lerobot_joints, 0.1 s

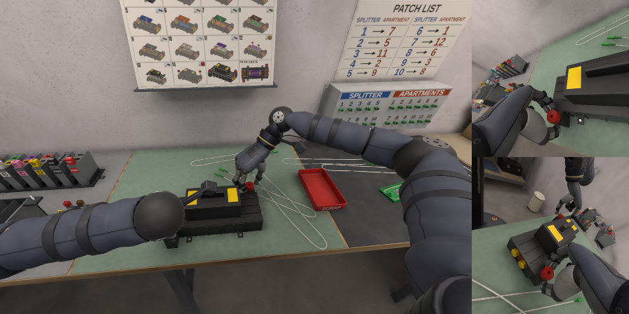R joints 83 55 -86 90 120 -74 -70, 510 -219 70, 0 0 -100, -16 99 0, 32, tips 15 23 124, 24 71 125, 6 70 125, -10 40 66, -21 39 59. L joints 77 21 -84 124 46 -115 112, 436 40 70, 0 0 -100, -94 -34 0, 32, tips 15 -23 124, 24 -70 125, 6 -70 125, -10 -40 66, -21 -39 59. Torso joints 645. Base. Head -20 39. Camera 131 -30 518, 73 -27 -62, -35 -94 0
{"right_j1.pos": 83.3, "right_j2.pos": 54.6, "right_j3.pos": -85.7, "right_j4.pos": 89.9, "right_j5.pos": 120.4, "right_j6.pos": -73.6, "right_j7.pos": -69.6, "right_grip.pos": 33, "right_thumb_x.pos": 15.5, "right_thumb_y.pos": 23.3, "right_thumb_z.pos": 124.1, "right_index_x.pos": 23.6, "right_index_y.pos": 70.5, "right_index_z.pos": 125.4, "right_middle_x.pos": 6.3, "right_middle_y.pos": 70.2, "right_middle_z.pos": 125.2, "right_ring_x.pos": -10.1, "right_ring_y.pos": 39.9, "right_ring_z.pos": 65.8, "right_little_x.pos": -21.2, "right_little_y.pos": 38.7, "right_little_z.pos": 58.8, "left_j1.pos": 76.7, "left_j2.pos": 20.7, "left_j3.pos": -83.8, "left_j4.pos": 124.0, "left_j5.pos": 46.2, "left_j6.pos": -115.3, "left_j7.pos": 111.9, "left_grip.pos": 34, "left_thumb_x.pos": 15.0, "left_thumb_y.pos": -22.7, "left_thumb_z.pos": 123.9, "left_index_x.pos": 23.6, "left_index_y.pos": -70.2, "left_index_z.pos": 125.3, "left_middle_x.pos": 6.0, "left_middle_y.pos": -69.8, "left_middle_z.pos": 125.4, "left_ring_x.pos": -10.2, "left_ring_y.pos": -40.1, "left_ring_z.pos": 65.8, "left_little_x.pos": -21.2, "left_little_y.pos": -38.8, "left_little_z.pos": 59.4, "t1.pos": 645.2, "forward.pos": 0.0, "left.pos": 0.0, "turn_left.pos": 0.0, "pan.pos": -20.4, "tilt.pos": 38.7}

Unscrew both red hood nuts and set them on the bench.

{"right_j1.pos": 83.3, "right_j2.pos": 55.2, "right_j3.pos": -85.8, "right_j4.pos": 90.7, "right_j5.pos": 120.0, "right_j6.pos": -72.4, "right_j7.pos": -67.9, "right_grip.pos": 34, "right_thumb_x.pos": 15.6, "right_thumb_y.pos": 23.1, "right_thumb_z.pos": 124.1, "right_index_x.pos": 23.6, "right_index_y.pos": 70.6, "right_index_z.pos": 125.3, "right_middle_x.pos": 6.2, "right_middle_y.pos": 70.1, "right_middle_z.pos": 125.2, "right_ring_x.pos": -10.1, "right_ring_y.pos": 40.5, "right_ring_z.pos": 66.1, "right_little_x.pos": -21.4, "right_little_y.pos": 39.4, "right_little_z.pos": 59.6, "left_j1.pos": 77.4, "left_j2.pos": 21.2, "left_j3.pos": -84.5, "left_j4.pos": 124.4, "left_j5.pos": 46.4, "left_j6.pos": -113.9, "left_j7.pos": 111.1, "left_grip.pos": 34, "left_thumb_x.pos": 15.2, "left_thumb_y.pos": -22.8, "left_thumb_z.pos": 124.0, "left_index_x.pos": 23.6, "left_index_y.pos": -69.4, "left_index_z.pos": 125.3, "left_middle_x.pos": 6.0, "left_middle_y.pos": -69.8, "left_middle_z.pos": 125.4, "left_ring_x.pos": -9.9, "left_ring_y.pos": -39.8, "left_ring_z.pos": 65.6, "left_little_x.pos": -20.8, "left_little_y.pos": -38.6, "left_little_z.pos": 59.1, "t1.pos": 645.2, "forward.pos": -0.1, "left.pos": 0.0, "turn_left.pos": 0.0, "pan.pos": -20.4, "tilt.pos": 38.7}
